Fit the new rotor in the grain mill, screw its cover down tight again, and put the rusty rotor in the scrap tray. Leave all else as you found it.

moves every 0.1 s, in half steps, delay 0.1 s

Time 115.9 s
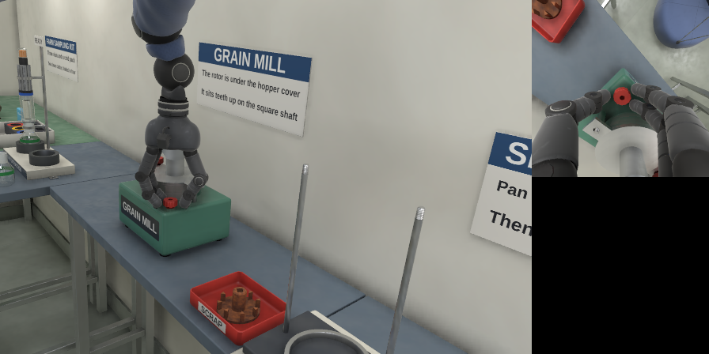C518 R457586465500600500401500510029t500474677i515525678m485525678e481460366

Rt500505500i500495500m500495500
Rt500508497i500494498m500494498
Rt500518493i500486495m500486495
Rt500524489i500481493m500481493
R497492500t500521490i500483493m500483493
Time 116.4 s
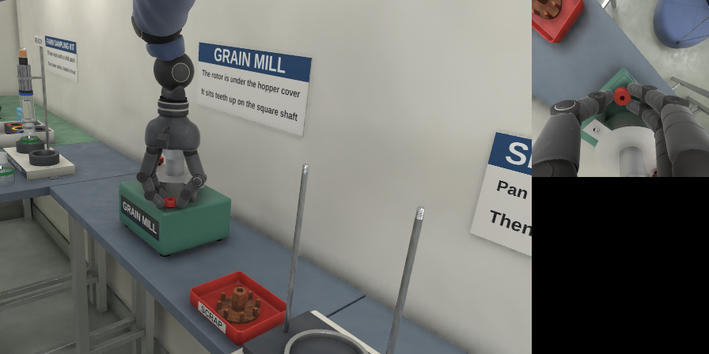C518 R457586465500600500401500510019t500480676i515520678m485521678e481460366

R497482500t500521491i500483494m500482493
R497480500i500484494
Rt500518493i500486495m500484494
Rt500513495i500489496m500487496
hold
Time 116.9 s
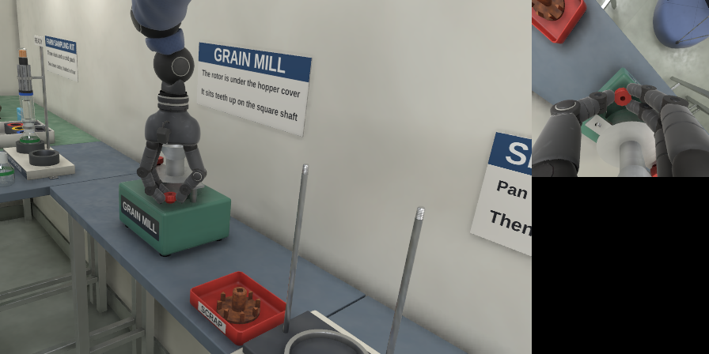C518 R457583465500600500401500510018t500480676i515520677m485520678e481459365

Rt500513495i500490497m500488496
R497492500500492500500
R497484500500478500500
R499476502500468500500
R499476502500466500500
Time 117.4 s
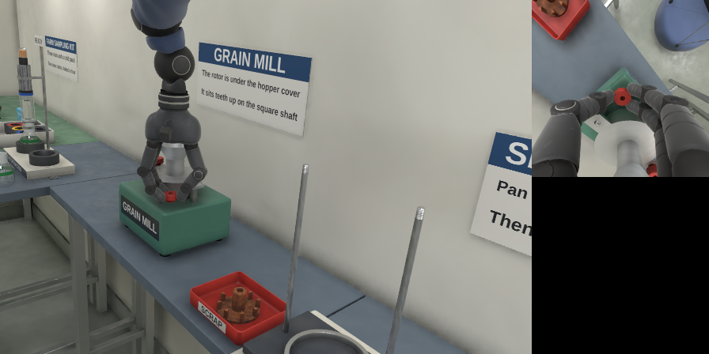C518 R458580465500600500400500496018t500480676i515520678m485521678e480457364

R500476503498466499500t500515494i500488495m500486495e487480501
R501478506498464499500t500517493i500486495m500485494e486478502
R501478506500464500500m500484494
R505478506500464500500t500518493
R507480508500464500500i500486495
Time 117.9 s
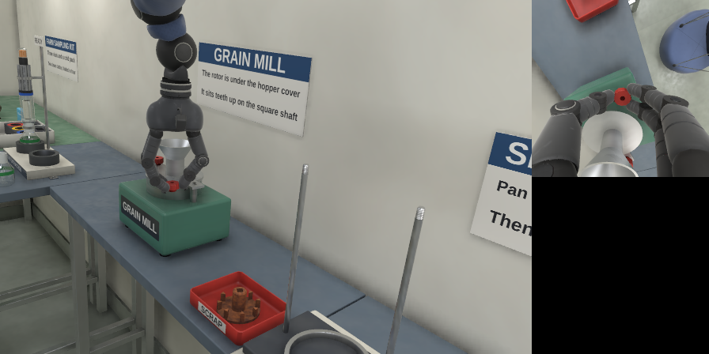C518 R458575466500600500406500466018t500480676i515520678m485520678e477452364

R505482511500466500500
R506484512500466500500
R508486513500464497500e489486512
R509488514500464497500e488484513
R508488516500464500500e491490513
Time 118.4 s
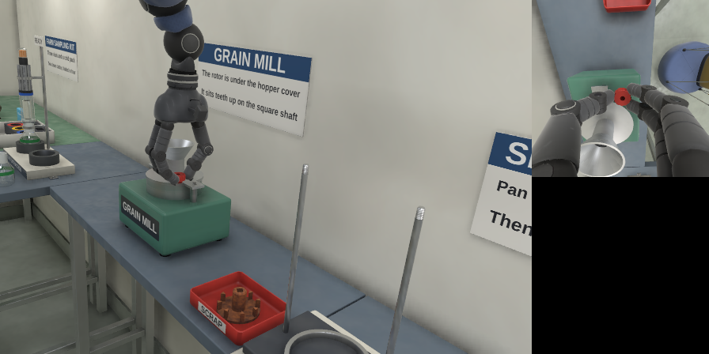C518 R461572469500600500423500436018t500480676i515520677m485520678e473447367

R509492514500464500500e492494511
R512494514501466498500t500517493i500487495
R511494515501466498500
R510494517500464500500
R510496517500464500500
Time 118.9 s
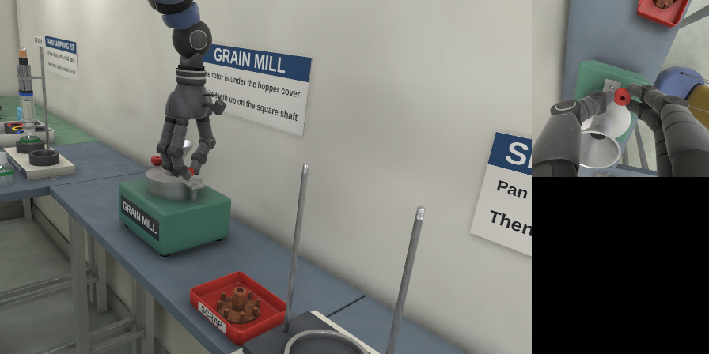C518 R465570473500600500449500414018t500480676i515520677m485520678e471445370

R511498515501466498500
R509504511501468498500
R504510508500472500500
R501514506500480500500e512522511
R498516503e520532507
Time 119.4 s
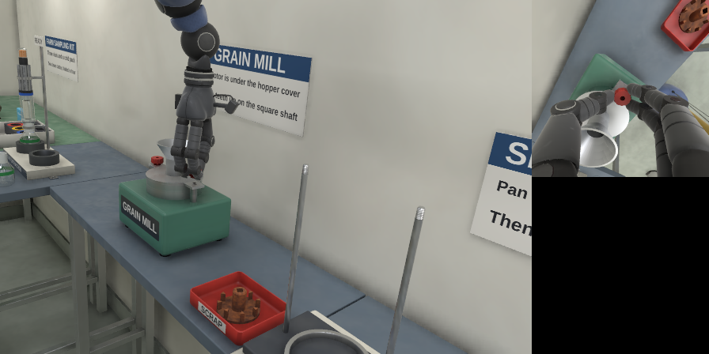C518 R468572477500600500477500403018t500480676i515520677m485520678e471446373

R497514500500520500500e523534502
R498506496500560500500
R500498497501586498500
R500498497500594500500
R500498497500594500500e516528499
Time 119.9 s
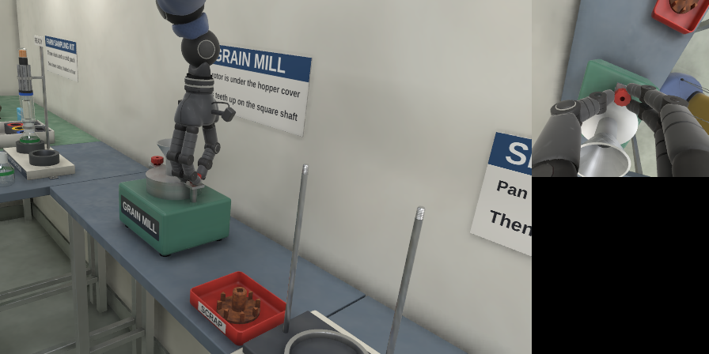C518 R468575477500600501437500422017t500480676i515519677m485521678e477455372

R498498499500594500500
R498496499500574500500e509516501
R498490499500536500500
R497488500e492488504
hold
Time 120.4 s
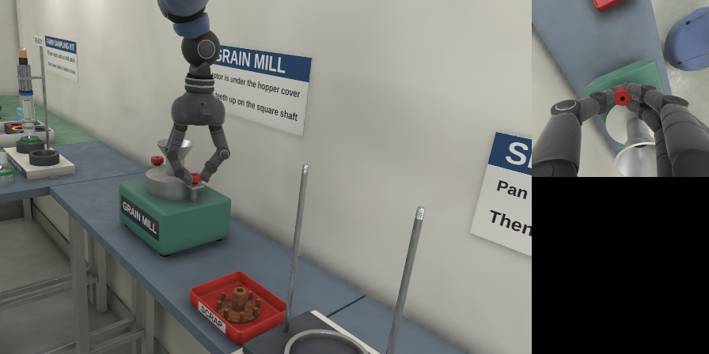C518 R468575476500600500404500473017t500480676i515519677m485521678e478456371

hold
hold
R499492502
R499496502t500512496i500491497m500487496
Rt500504499i500497499m500496499
Rt500499500i500501500m500501500
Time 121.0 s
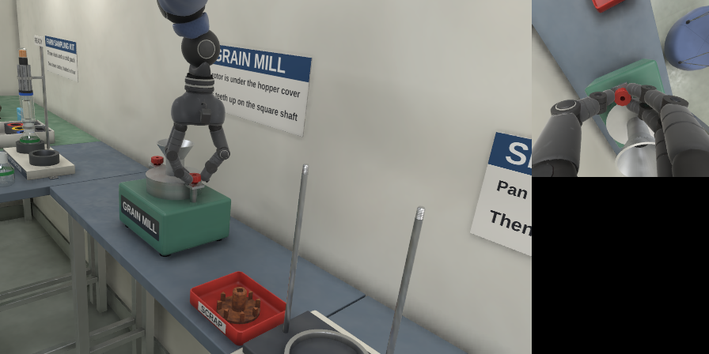C518 R468575476500600500404500472018t500480676i515520678m485521678e477456371

Rt500498500i500502500m500502500
Rt500497500i500503500m500503500
Rt500496500i500503500m500503500
Rt500488500i500513500m500512499
Rt500487500i500516499m500513499
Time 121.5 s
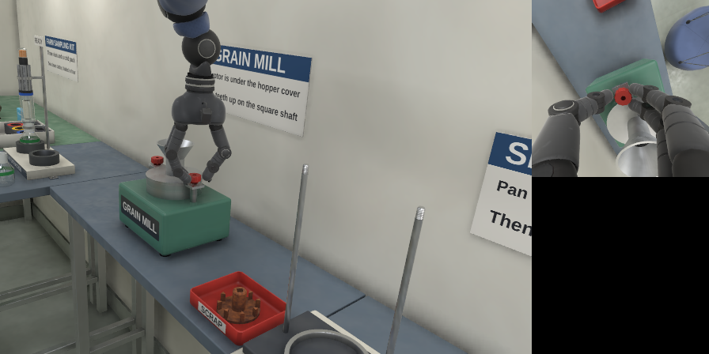C518 R468574476500600500404500472030t500474676i515526678m485527678e477456371

Ri500512500m500509500
Ri500504500m500503500
R496498499500494500500
R497498500500472500500
R492496501500454500500
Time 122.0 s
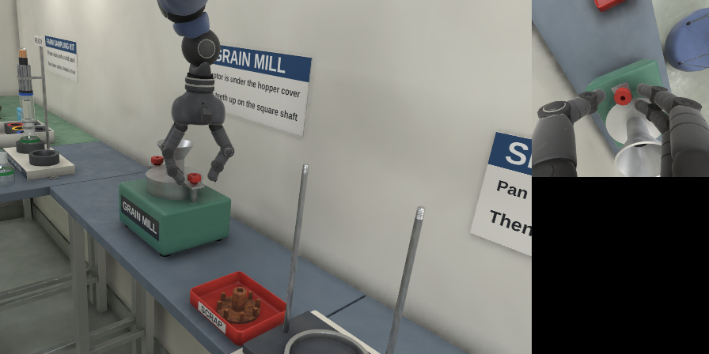C518 R468574476500600500407500463050t500464676i515536678m485536678e477455371

R467494501498466499500
R451492496498488499500e491488509
R473494483500498500500t500499500e500494490
R504498468t500501500
R512500457
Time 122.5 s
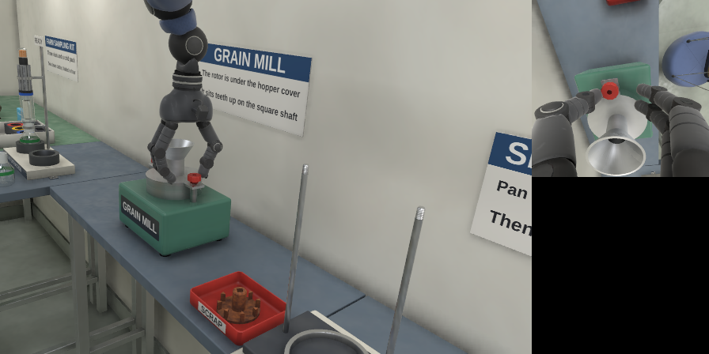C518 R463574473500600500414500449057t500457677i515536678m485536678e476453369

R500498456t500508499
R480496466t500509499
R467496481t500508499
R459498502t500507499
R455500521e492498529
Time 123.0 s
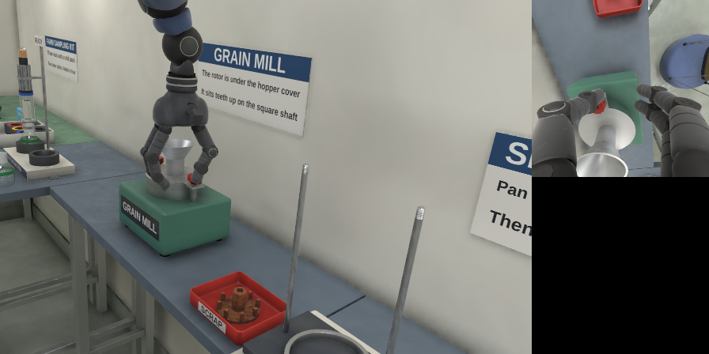C518 R459574466500600500413500450049t500465676i515536678m485536678e477453364

R462498542t500502500
R480498552t500497501
R501500546t500494501
R519500531t500493501
R531498512t500493501
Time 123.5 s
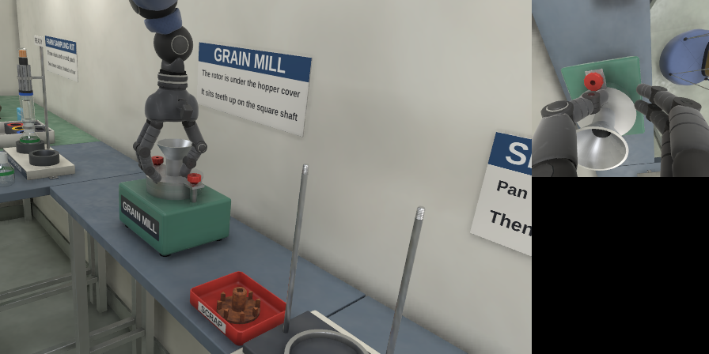C518 R456574477500600500414500449046t500468676i515536678m485536678e475453374

R536498494t500493501
R536498474
R531500458t500497501e512502464
R513500452
R495498456t500504500
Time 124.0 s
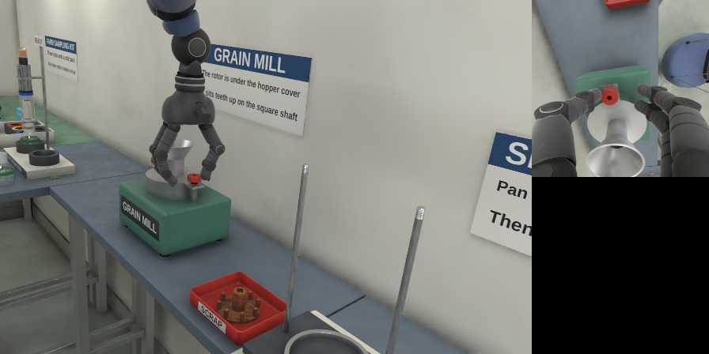C518 R464574470500600500414500449056t500457677i515536678m485536678e477453366

R480496470t500505500
R469496485t500506499
R458498504t500506499
R455498521t500507499
R461498543
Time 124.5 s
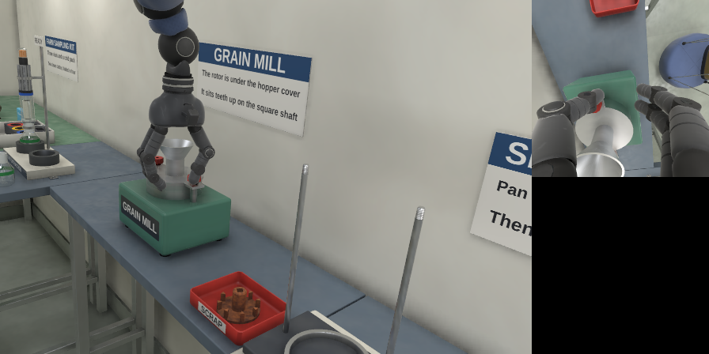C518 R456574467500600500413500451045t500469676i515536678m485536678e477453365

R478498558e485500551
R503500550t500494501
R521498533t500493501
R533498509t500493501
R536498492t500494501
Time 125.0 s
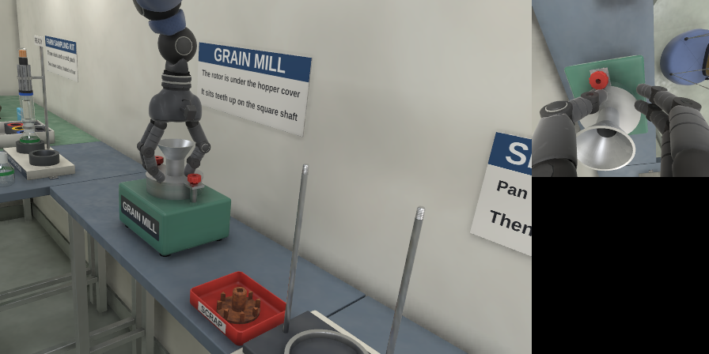C518 R458574477500600500414500449048t500466676i515536678m485536678e475453374

R534498473t500494501
R528498458t500499500
R511498454
R493498458t500505499
R477498471t500506499e503496482
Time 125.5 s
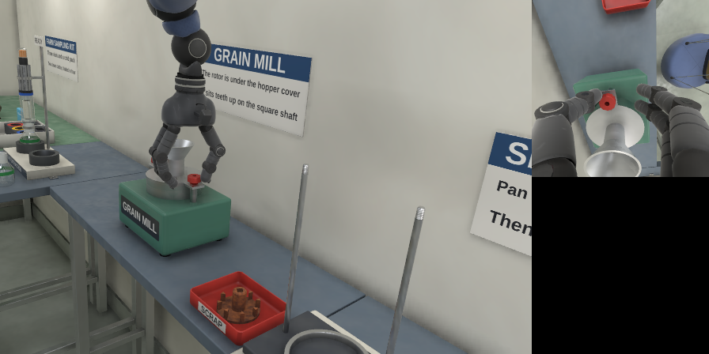C518 R463574467500600501414500450055t500459677i515536678m485536678e478453364

R466498485t500506499
R458498507t500506499
R455498524t500506499
R461498546
R478498561t500500501
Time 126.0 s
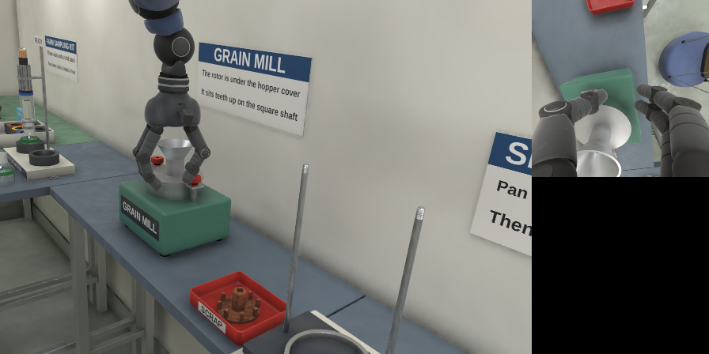C518 R455574469500600500413500451044t500470675i515536678m485536678e476452369

R504498550t500495502
R523500529t500494502e496506519
R532498506t500495501
R534496490t500494501
R536498472t500494501
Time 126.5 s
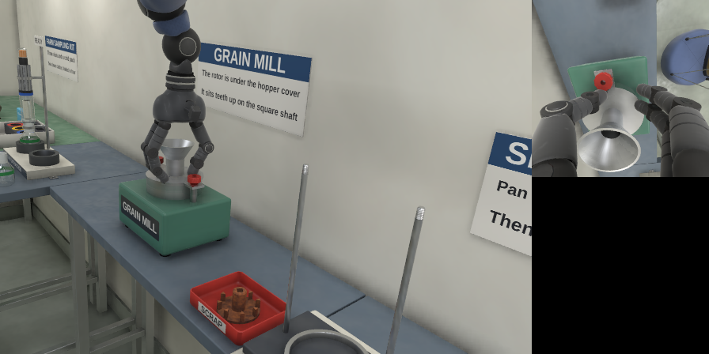C518 R460574477500600500414500449052t500462677i515536678m485536678e475453373

R529500457
R510500453
R491498459t500505499
R476496472t500505499
R467496488t500506499e498496499
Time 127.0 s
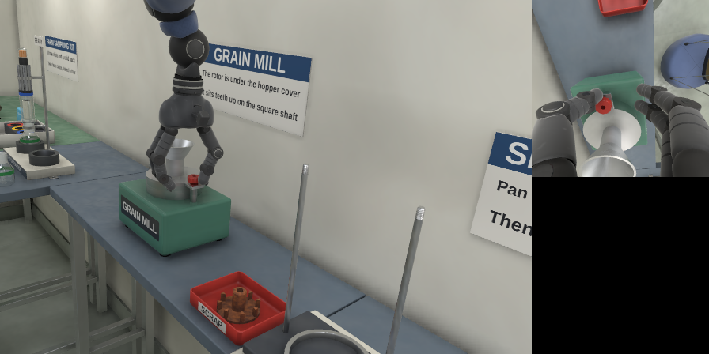C518 R461574466500600500413500450054t500460677i515536678m485536678e478453363

R459498509e493494517
R454498526t500506499
R463498547
R483498557
R507500548t500494501
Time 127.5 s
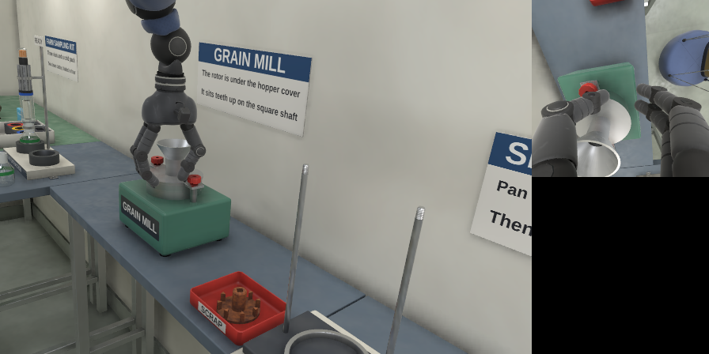C518 R454574473500600500413500450044t500470675i515536678m485536678e475452372

R523500529t500493501
R532498506t500493501
R536496492t500493501
R538498493t500494501e505502494
R532500501
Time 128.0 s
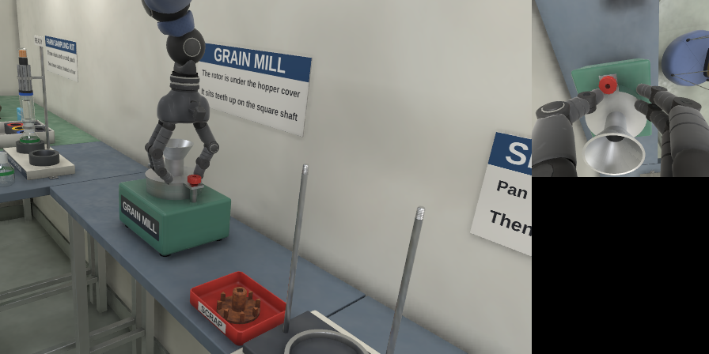C518 R463575476500600500414500449053t500460677i515536678m485536678e475453373

R515498506t500501500
Rt500502500
Rt500503500
hold
hold
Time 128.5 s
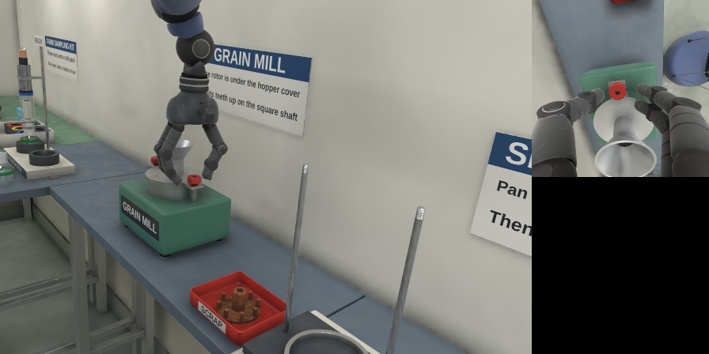C518 R465575477500600500414500450051t500463677i515536678m485536678e475453373

hold
R488498493
R480498483
R491496469
R503498458
R499498454t500506499
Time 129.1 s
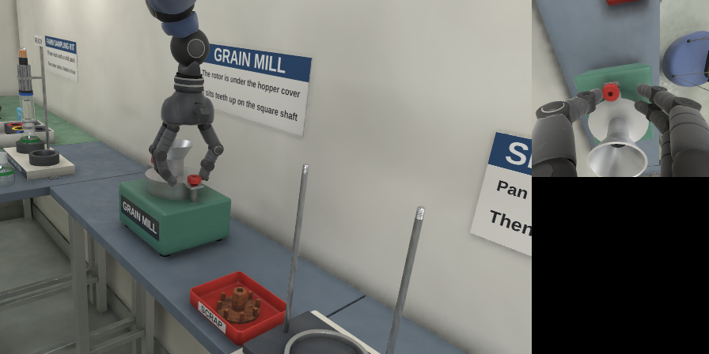C518 R464575473500600500414500450056t500457677i515536678m485536678e477453367

R483498463t500508499
R468496479
R457498498t500508498e494496508
R454498523
R460498545t500504499
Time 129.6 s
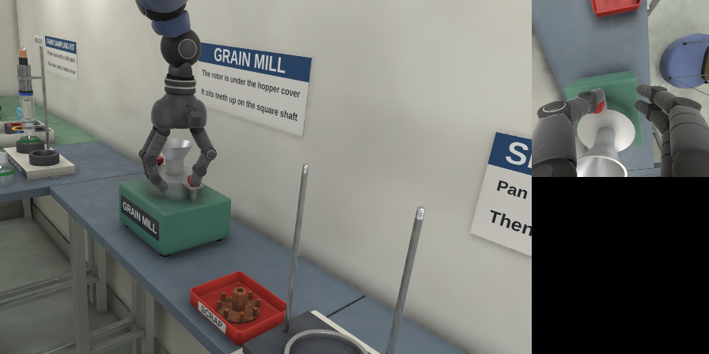C518 R458575466500600500413500451047t500467676i515536678m485536678e476452366

R481496553t500498501
R505498548t500495502
R523498529t500493502
R533498509t500493501
R535498489t500493501
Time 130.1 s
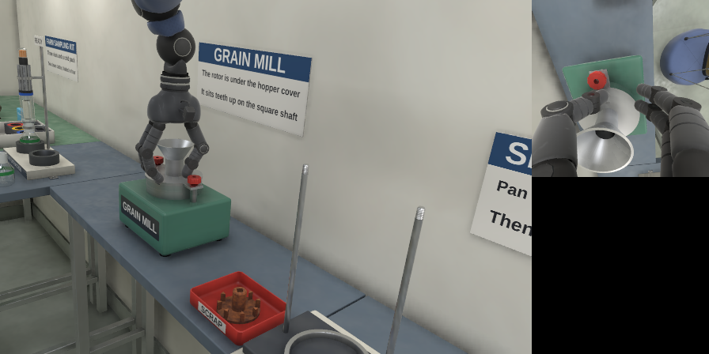C518 R457575477500600500414500449045t500469676i515536678m485536678e475453374

R538500471t500492501e510502473
R536502474t500497501
R530500490t500499500i500496500m500496500
R519496511t500504499i500497500m500497500
R507498520498496499500t500514497i500491498m500490498
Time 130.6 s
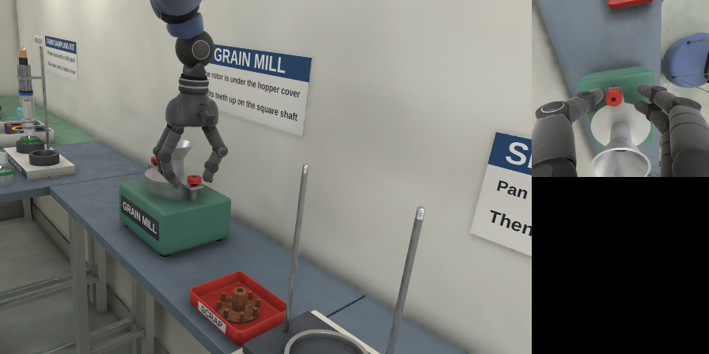C518 R467575474499600500414500450053t500459677i515534678m485534678e476454370

R499500514498470499500t500508500i500496500m500495500
R496498505501442498500i500497501
R498496499501430498500t500499501i500501501e488482503
R497496498500428500500t500512497i500491498m500491498
R496498502500426500500t500502500i500499500m500499500
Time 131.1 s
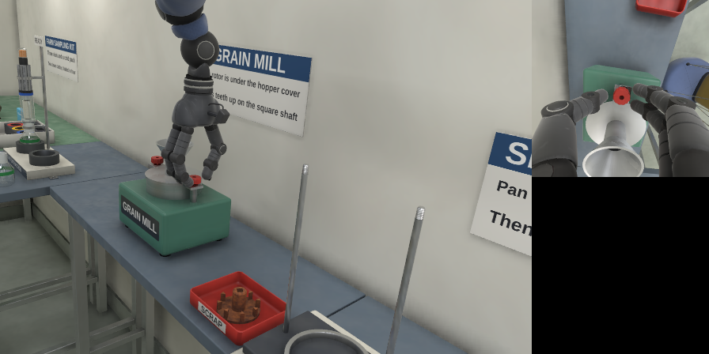C518 R467575476500600500449500414036t500470676i515528678m485527678e473450373

R497500500500432500500t500508498i500493499m500494499e487484508
R497496500500458500500t500496501i500503501m500504501
Rt500497501i500503501
hold
Rt500502501i500496501m500497501
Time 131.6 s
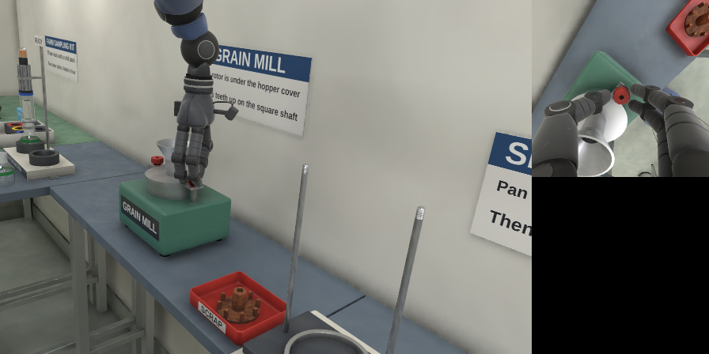C518 R467575477500600500480500402033t500471676i515527678m485527678e471447374

Rt500510500i500495500m500492500
R497498500t500506500i500494500m500495500
Rt500505500i500494500m500495500
Rt500505498i500496499m500496499
Rt500517493i500488495m500486495
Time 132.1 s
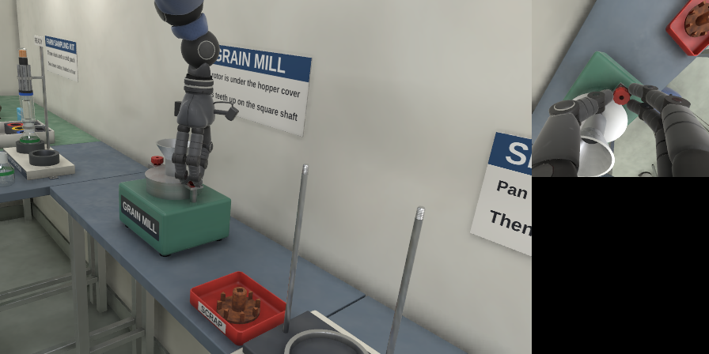C518 R467575477500600500480500402022t500477677i515521678m485522678e471447374

Rt500528486i500480491m500478491
Rt500530485i500479491m500476490
R498496499501506498500t500531485i500479491m500476490
R498496499501540498500m500476490
R498496499500576500500
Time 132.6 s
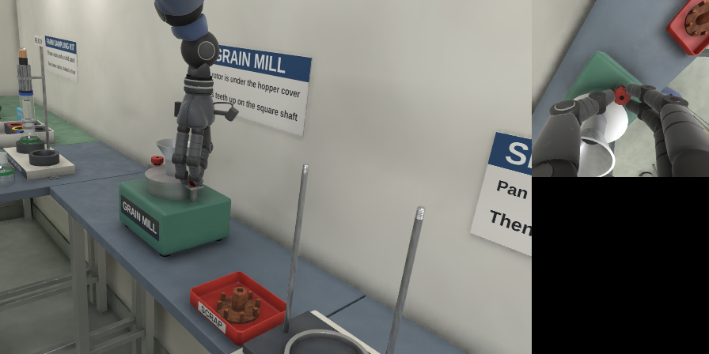C518 R467575477500600500467500405017t500479675i515518677m485520677e472448373

R498496499500592500500e520528497
R497496498500596500500
R497496498500596500500
R497496498500588500500e517526497
R496496499500554500500
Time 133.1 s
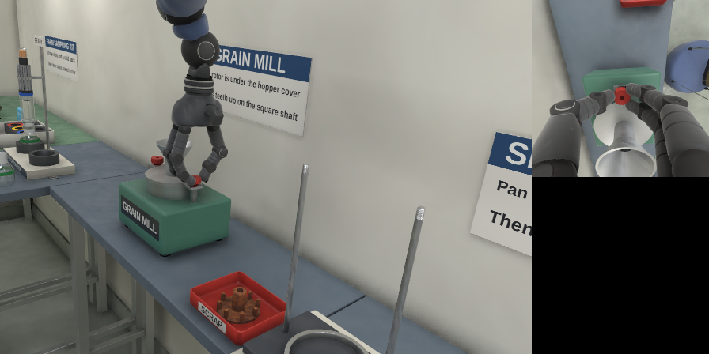C518 R468575476500600500410500457017t500480675i515518677m485520677e477455372

hold
hold
hold
Rt500516493i500489496m500487495
Rt500500501i500499500m500499500
Rt500499500i500501500m500501500
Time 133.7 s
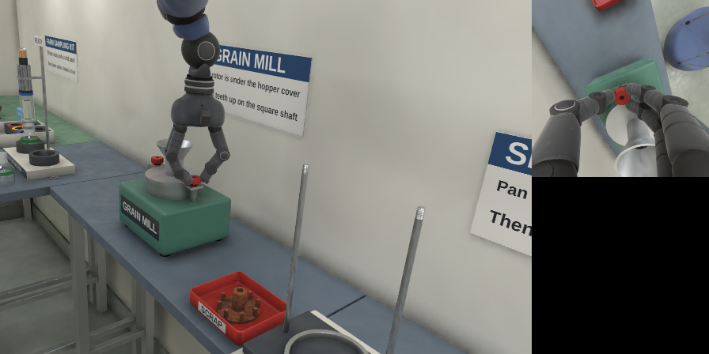C518 R468575476500600500404500472019t500478676i515518677m485521678e477456372

R497496500t500498500i500503500m500503500
Rt500498499i500504500m500503500
Rt500498499i500504500m500503500
Rt500498500
Ri500502500m500502500
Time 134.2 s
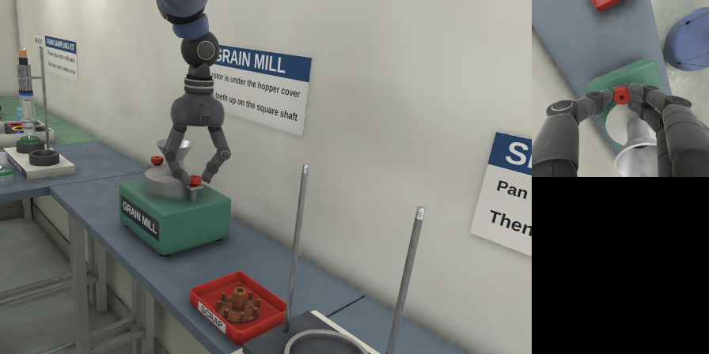C518 R468575476500600500404500472027t500474676i515524677m485525678e477456372

R497498500500480500500t500498501i500503501m500502500
R497498500500442500500
R497496500500414497500t500498500e484480508
R496496502501406498500m500501500
R494496501500406500500t500499500i500501500e481476509
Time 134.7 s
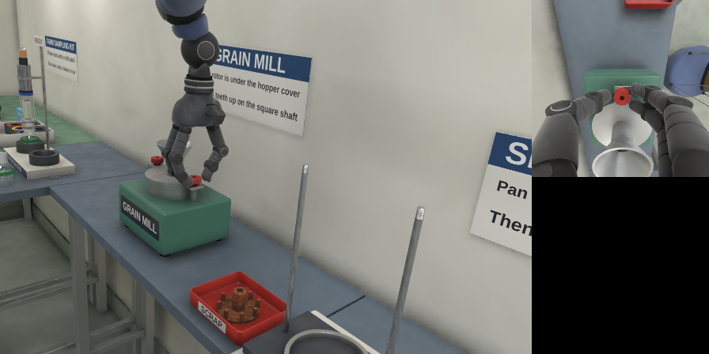C518 R468575476500600500434500425031t500472676i515526678m485526678e474452372

R496496502500406500500
R497498500500428500500
R498498499500466500500
hold
hold
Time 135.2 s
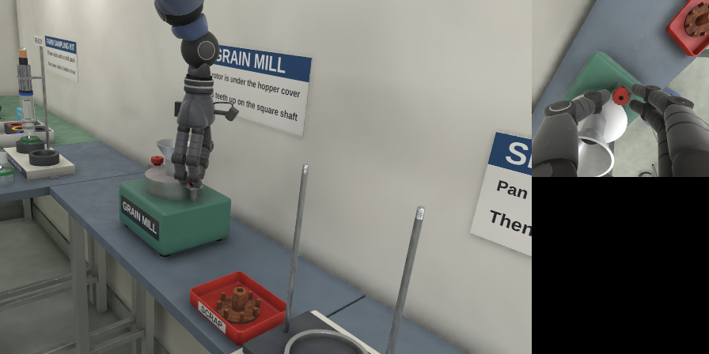C518 R468575476500600500480500402033t500472676i515527678m485527678e471447373

Rt500504500i500495500m500495500
hold
Rt500504500i500495500
Rt500504500i500495500m500495500
Rt500499500i500499500m500499500
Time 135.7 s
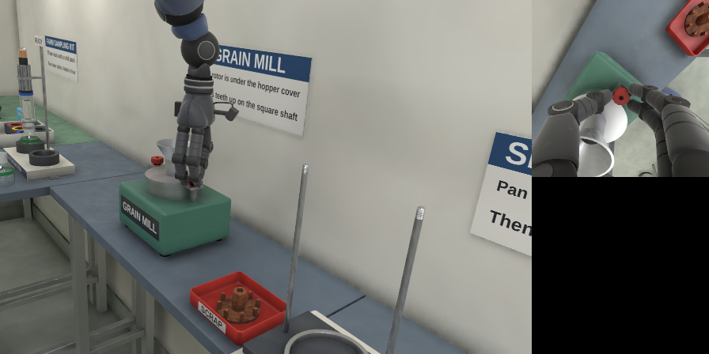C518 R468575476500600500479500402024t500476676i515521678m485522678e471447373

Rt500511496i500492497m500491497
Rt500523490i500484493m500482493
Rt500532484i500477489m500476489
R497496500500520500500t500530485i500479491
R497496500500560500500t500526488i500482493m500479492e513516499
R497494498500586500500t500524490i500484494m500480493
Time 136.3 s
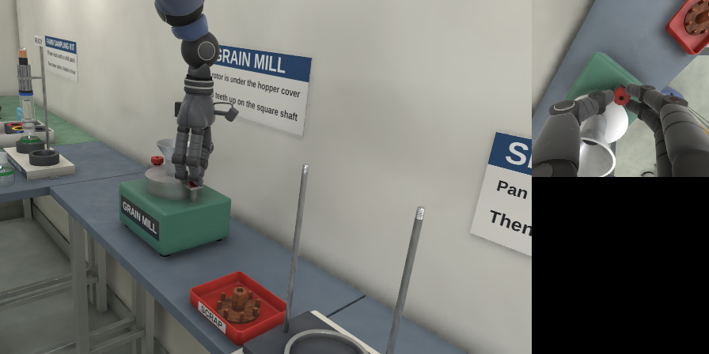C518 R468576477499600500460500409017t500479675i515516676m485520677e472449373

R496494499500594500500t500526488i500482493m500478491
R494496501500596500500t500529486i500483493m500474489e518532499
R494496501500596500500
R493496502498574499500
R495496504500536500500
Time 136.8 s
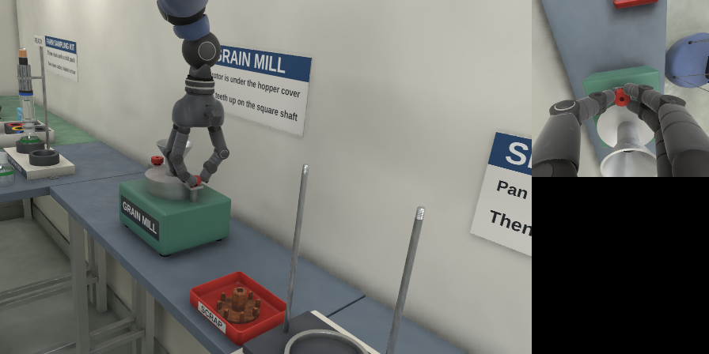C518 R468575476499600500407499463015t500480675i515514676m485521678e477456372

R494496505501512498500
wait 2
Rt500514494i500492497m500486495
Rt500499500i500499500m500499500
Rt500499500i500501500m500501500
Rt500498500i500503500m500502500
